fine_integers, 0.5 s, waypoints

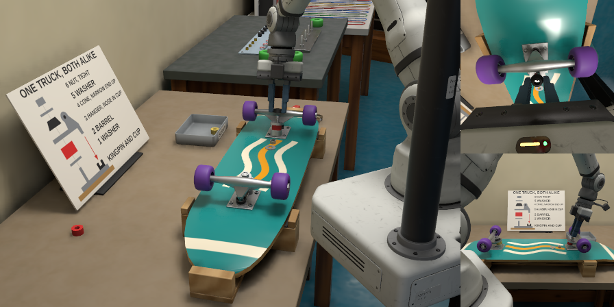R 563 54 966, -19 17 -97, -64 -77 0, 22. Base. Camera -651 718 1489, 83 -36 -43, -41 -91 -3
56299,5414,96573,-28476,10322,3688,2237,0,0,0

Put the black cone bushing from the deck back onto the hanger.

55746,5806,94087,-28464,10329,3639,1457,-10,2,0
